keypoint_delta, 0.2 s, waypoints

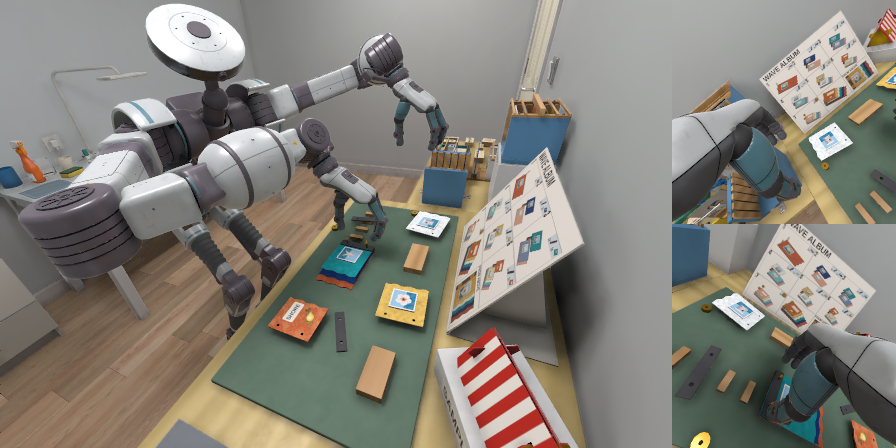R 27 427 657, -2 100 -2, 89 1 -45, 77, tips 21 9 153, 30 107 155, 6 107 154. L 213 276 863, 1 100 0, -82 1 57, 77, tips 21 -9 153, 30 -106 154, 6 -106 155. Camera 506, -4 53 85, 100 7 0

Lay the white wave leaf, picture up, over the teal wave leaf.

R495495492496500503504500498t500500500i500500500m500500500 L501509494496500502503500497t500499500i500500500m500499500
